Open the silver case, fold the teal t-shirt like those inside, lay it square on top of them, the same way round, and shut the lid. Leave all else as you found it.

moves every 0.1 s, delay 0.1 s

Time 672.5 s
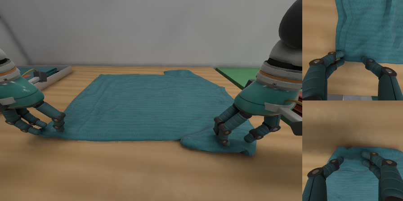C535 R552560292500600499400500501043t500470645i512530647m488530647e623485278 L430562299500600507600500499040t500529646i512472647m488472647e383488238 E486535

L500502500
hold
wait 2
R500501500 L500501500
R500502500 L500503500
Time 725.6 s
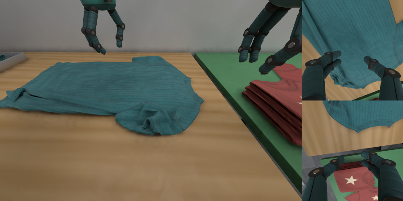C542 R556525308500600500509500600040t500471646i512528647m488528647e617477267 L467527343500600501557500582055t500536645i512465647m488464646e419474286 E500542

hold
hold
hold
hold
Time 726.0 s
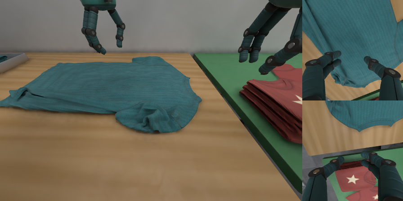C542 R556525308500600500509500600040t500471646i512528647m488528647e617477266 L467528343500600500557500582055t500536645i512465647m488464646e419474285 E500542

hold
hold
hold
R490501503500500501500t500508500i500492500m500492500 L506500484501499499500t500493500i500507500m500507500
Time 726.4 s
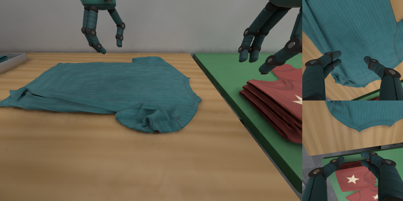C542 R556525308500600500509500600040t500471646i512528647m488528647e617477267 L467527343500600501557500582055t500536645i512465647m488464646e419474285 E500542

R479503506500499502500t500512500i500488500m500488500 L513500466502498498500t500497500i500502500m500502500
R471505508500498502500t500512500i500488500m500488500 L516502456502497497500t500487497i500510498m500510498
R469507509501498503500t500504499i500496499m500496499 L517503452502497497500t500495500i500505500m500505500
R468510510501498504500t500514494i500489496m500489496 L518505450503497496500t500496501
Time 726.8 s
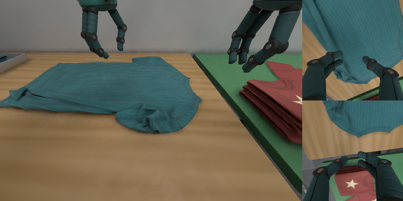C542 R547527311497600500507501600018t500482646i512517647m488517647e610480273 L473528329503600504555495584040t500528644i512471646m488471646e410477282 E500542

R469513510501498504500t500504499i500496499m500496499 L519507449503496496500t500499501i500503501m500503501
R471516508500498503500t500513496i500490497m500490497 L518510452503496496500t500495499i500504499m500504499
R475518507500498504500t500496503i500502502m500502502 L516512457503496496500t500483495i500513497m500513497
R480521506501498504500t500503499i500497499m500497499 L513515463503496495500t500497500i500503500m500502500
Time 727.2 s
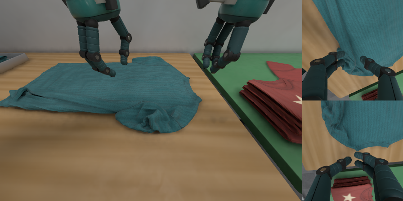C542 R532534315491600500504501600000t500492642i512509644m488509644e601485277 L481532306508599510549487586027t500521644i512477645m488477645e405482279 E500542

R486522505501498504500t500493503i500505502m500505502 L511517469503496495500t500504501i500498501
R492522503501499503500 L508517477503496496500t500509503m500495502
R497522501500499503500 L506518484503496496500
R499524500 L503520491502497497500
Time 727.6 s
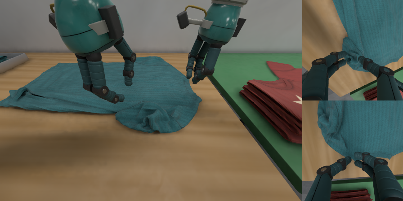C542 R528542316487599500502500600009t500486645i512513646m488513646e599491277 L485538296513598515543480588031t500524645i512476646m488476646e403489276 E500542

R500525499 L501522497501498498500
R500524500 L500524500
R500520500 L499525500
R500511500 L500517500
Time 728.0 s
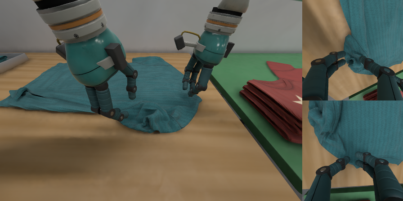C542 R528552316486599500502500600011t500485645i512514646m488514646e599496275 L485548294516597517540478589033t500525646i512476646m488476647e402495273 E500542

hold
hold
hold
R500501500
hold
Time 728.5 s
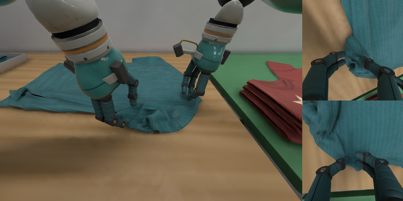C542 R528554316486599500502500600011t500485645i512514646m488514646e599497275 L485551294516597517540478589033t500525646i512476646m488476647e402496273 E500542

L499500500
hold
hold
hold
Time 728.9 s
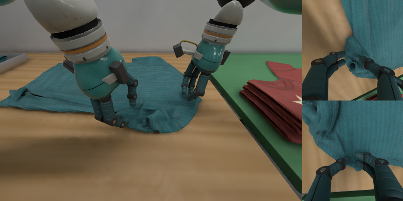C542 R528554316486599500502500600011t500485645i512514646m488514646e599497275 L485551294516597517540478589033t500525646i512476646m488476647e402496273 E500542

R500503500 L500504500
R500506500 L500508500
R500508500 L500510499
R500507500 L500509500
R500506500 L500509500
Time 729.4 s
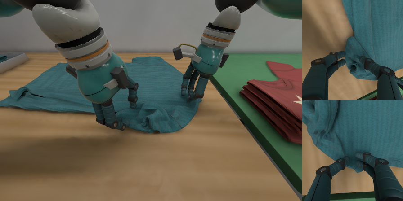C542 R528557316486599500502500600011t500485645i512514646m488514646e598498274 L485555294516597517540478589033t500525646i512476646m488476647e402498272 E500542

R500506500 L500509500
R500507500 L500510500
R500506500 L500509500
R500504500 L500505500
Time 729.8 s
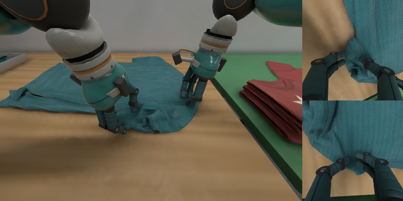C542 R528559316486599500502500600011t500485645i512514646m488514646e598499274 L485558294516597517540478589033t500525646i512476646m488476647e402500271 E500542

hold
hold
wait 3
R500499500
hold
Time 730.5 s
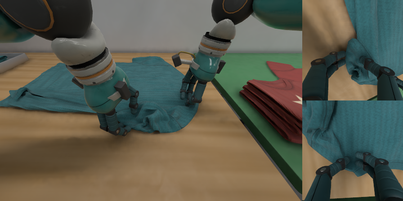C542 R528560316486599500502500600011t500485645i512514646m488514646e598499274 L485559294516597517540478589033t500525646i512476646m488476647e402500271 E500542

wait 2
R500501500
R500503500
R500505499
R500505499
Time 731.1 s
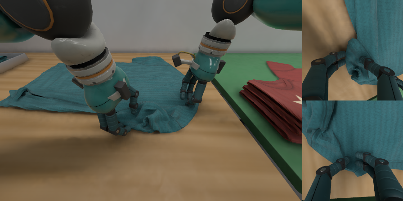C542 R528560316486599500502500600011t500485645i512514646m488514646e598500274 L485559294516597517540478589033t500525646i512476646m488476647e402500271 E500542

R500506499
Rm500501501
Rm500501502
Rt500499500 L500500500
hold
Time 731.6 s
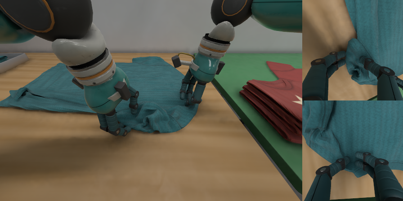C542 R528561317486599501502499600011t500485645i512514646m488513646e598500274 L485559294516597517540478589033t500525646i512476646m488476647e402500271 E500542

Rm500502502
R500504498m500502503
Rm500503503
Rt500500501
hold
Rm500504502
L500500501
Rt500500499 L500501501
L500502500
Rm500504502 L500502500
